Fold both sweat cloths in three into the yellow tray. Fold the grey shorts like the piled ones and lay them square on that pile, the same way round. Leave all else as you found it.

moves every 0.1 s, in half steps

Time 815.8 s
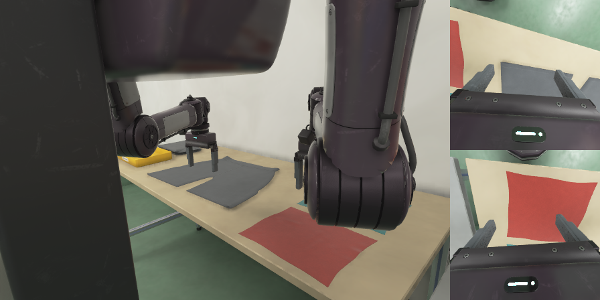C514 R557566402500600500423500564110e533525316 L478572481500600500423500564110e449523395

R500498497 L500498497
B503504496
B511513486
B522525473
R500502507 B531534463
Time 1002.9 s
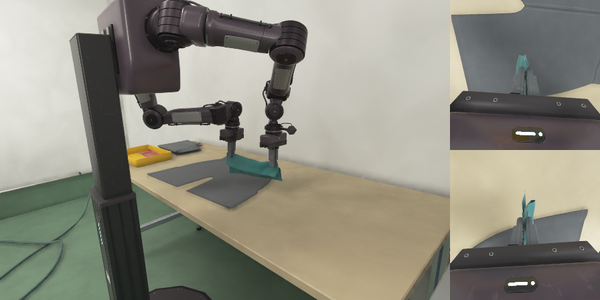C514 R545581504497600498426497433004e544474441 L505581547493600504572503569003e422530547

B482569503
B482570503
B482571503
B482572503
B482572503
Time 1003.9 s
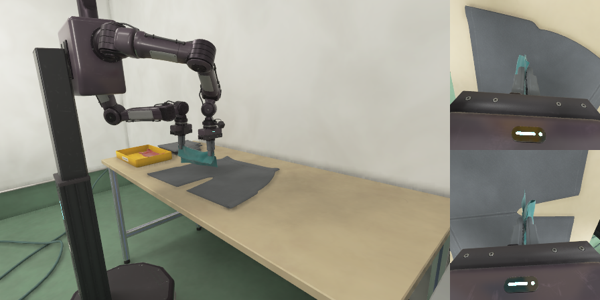C514 R481581557498600498428497431004e481474495 L440580600493600503570503571003e357530598

B482569502
B482568503
B483567503
B484565503
B484562503
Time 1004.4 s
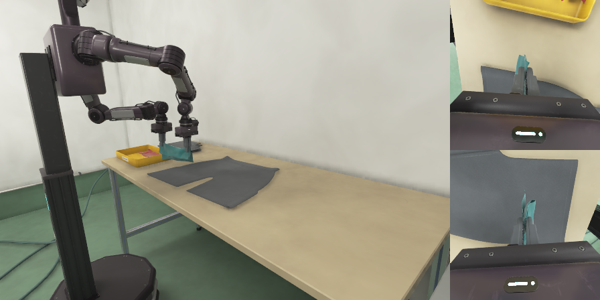C514 R447581584498600498429497430004e451474520 L405580626493600503570503572003e326530621

B484560502
B485558502
B486555502
B487552502
B488550502
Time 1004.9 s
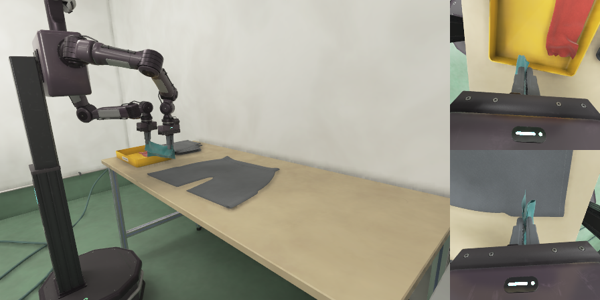C514 R422581604498600498429497430004e425474540 L379580646493600503569503572003e300530641

B488547502
B489543502
B490539502
B491536502
B492533501
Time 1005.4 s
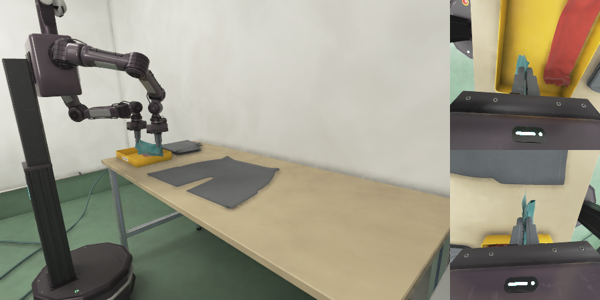C514 R403581619498600498430497429004e406474556 L360580661493600503568503573003e280530655

B493529501
B493525501
B494521501
B496517500
B497512500
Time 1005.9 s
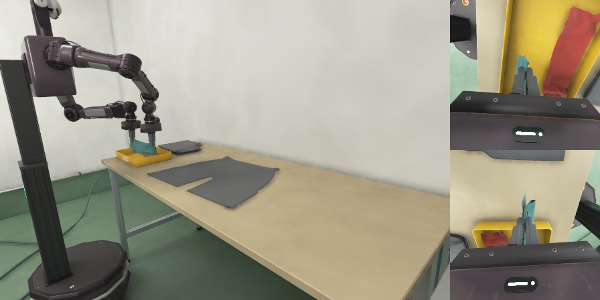C514 R393581627498600498430497429004e396474564 L350580668493600503568502573003e269530663

B498508501
B499505501
hold
hold
hold
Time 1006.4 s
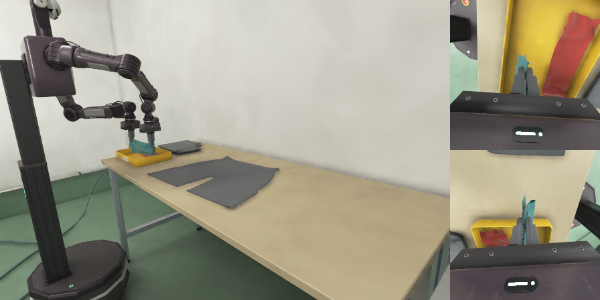C514 R392581628498600498430497429004e394474566 L349581669493600503568503573003e267530665

R493498502 L493498502
R488498506 L487498508
R484498508 L485500511
R481498509 L486500512
R481498509 L486498509500502500500
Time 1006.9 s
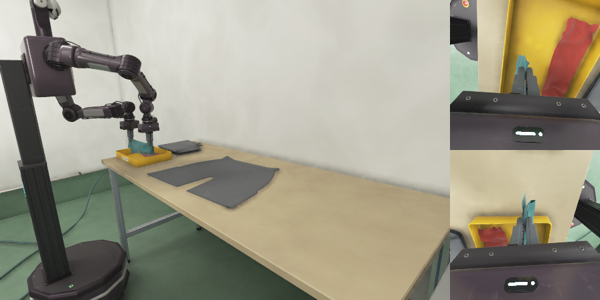C514 R389581630498600498430497429004e393475567 L346581672493600503568502573003e265530665

R481498509500502500500 L485498511
R481498509 L483500513500502500500
R481500509 L483500513500502500500
R480500510500502500500 L482500511500502500500
R479498512 L481500513500502500500
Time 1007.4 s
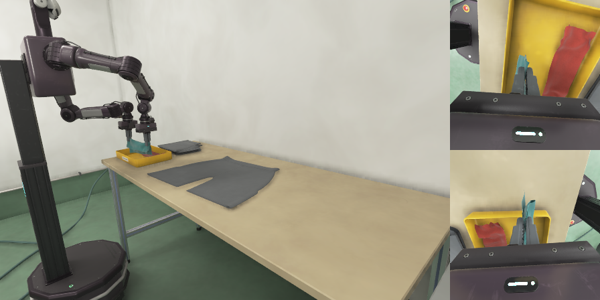C514 R384581632497600498429497430004e393476569 L343581675493600503570503572003e261531666

R477498511 L481500516501504498500
R477500511501502498500 L481500516
R477500511 L481500513498502499500
R477500511500502500500 L481500513498502499500
R477500511500502500500 L479502515500502500500
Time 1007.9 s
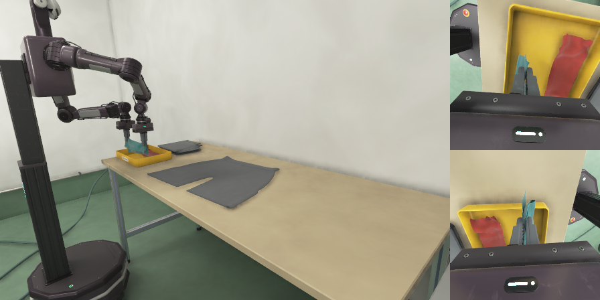C514 R379581635498600498428497431004e392478572 L338581678494600503571502570003e256531666

R477500511 L480500517500504500500
R476500512501502498500 L479500515
R476500512501504498500 L479502515501502498500
R475502511 L478504516501504498500
R475504511500502500500 L477504515500504497500
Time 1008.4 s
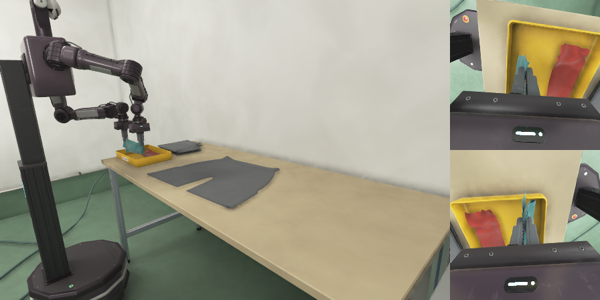C514 R373582639498600499426498433004e392479576 L333582683495600503574502568003e251532666

R472506511501504498500 L475506517500504497500
R472508511 L475510517500504497500
R472510511501504498500 L478512516500504497500
R475512511501504498500e493506522 L481514513501504498500
R480514510 L485516511501504498500
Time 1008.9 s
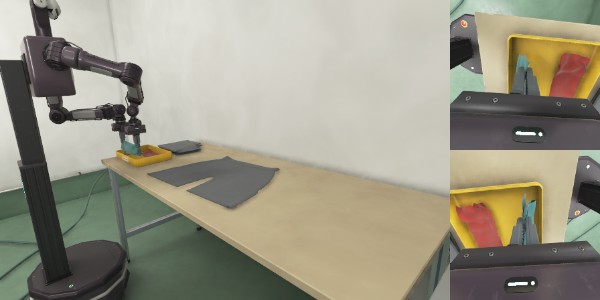C514 R366585642500600500424500436004e390482581 L328585688497600503576500565003e246533662

R488516506 L490516507
R492520501 L493520502
R497522500 L497522500
R497524500500502500500 L498524499499500502500
R497526500499502502500 L497526500
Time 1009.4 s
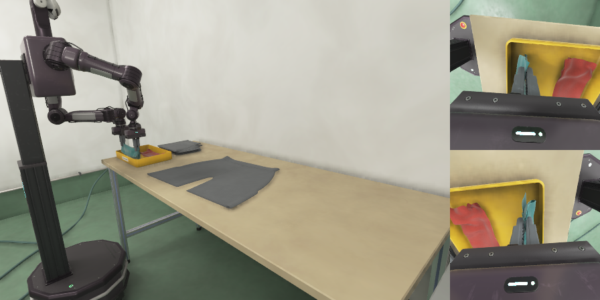C514 R364592643499600499423499436004e388485583 L326592689497600503577501564003e246533657

R497526500499500502500 L499526502498500503500
R500524500498500503500 L500526500496500505500
R502524501494500505500 L502522504495500506500
R504524505490500510500 L505522504491500508500
R505522506491500513500 L505520506489500512500
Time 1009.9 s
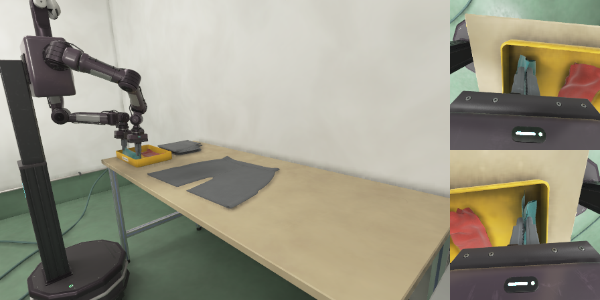C514 R365599645493600494423490436004e385489588 L327599690490599497576510564003e252533656

R506518505491500513500 L507518508489500512500
R508518506490500510500 L507516508492500511500
R508516509491500508500 L508516506493500510500
R508514506491500508500 L507514508491500508500
R510514507493500510500 L508512509491500508500
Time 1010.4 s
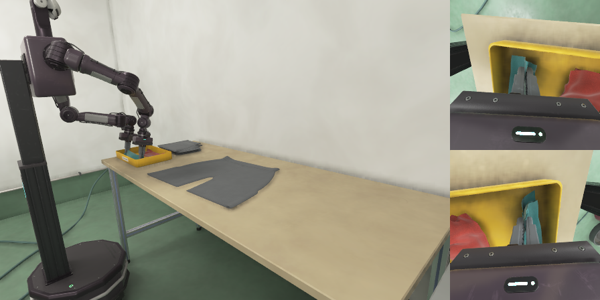C514 R368603646484598486425478438004e380492596 L330604692481597489575522562003e263532659

R510512507493500510500 L510510507493500510500
R510510507491500508500 L508510509494500508500
R508510509492500507500 L508510509492500507500
R506510505492500507500 L508508509492500507500
R506512499491500508500 L508506509495500506500
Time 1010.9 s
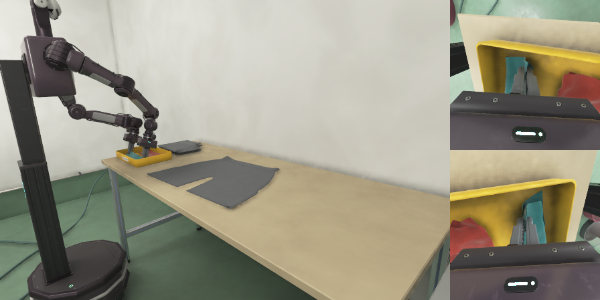C514 R371608649474594478427466440004e370495608 L333607695472594482572533560003e273528663

R508508503494500505500e413518568 L508504506495500506500
R507504508498502503500e423514550 L505504506495500506500
R508498509498500503500e440514531 L505502506496500505500
R502492504498498503500e465512514 L503500502498500503500
R500492497e489504505
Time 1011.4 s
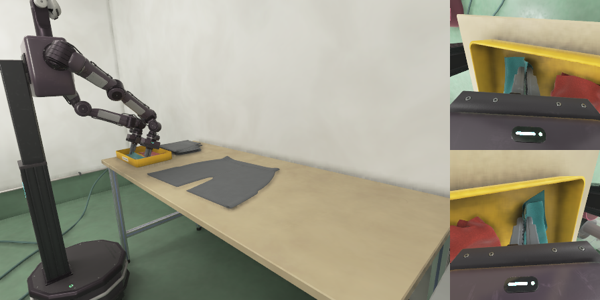C514 R373608652470592475429461441004e353499619 L335608696467592478571539559003e281524666

Re501502498
hold
R498496493
hold
hold
R497494490 L497498498
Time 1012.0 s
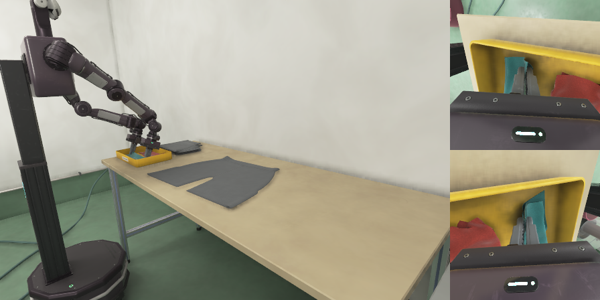C514 R373609651470592475429461441004e353500619 L335608696467592478571539559003e281524666

R497492490
R496494492
hold
hold
R493494492500500500510 L495496496500500500510
R492494491e511492498 L492494494500500500512
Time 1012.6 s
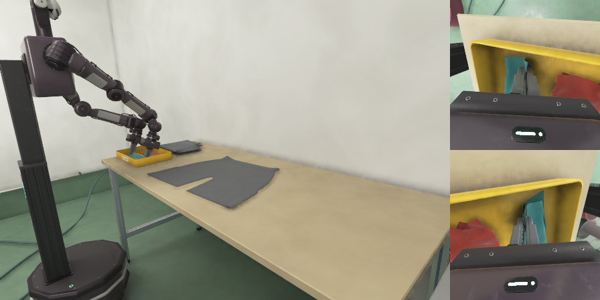C514 R373608651470592475429461441004e353500619 L335608696468592478571539559003e280525666

R490494490e521488495 L492494494
R491492488500500500518e522490494 L493496492500500500519
R491492488e523492492 L493496492
R493490490e528490489 L492496494
R498494493502500497500e536490482 L497496500504500495500
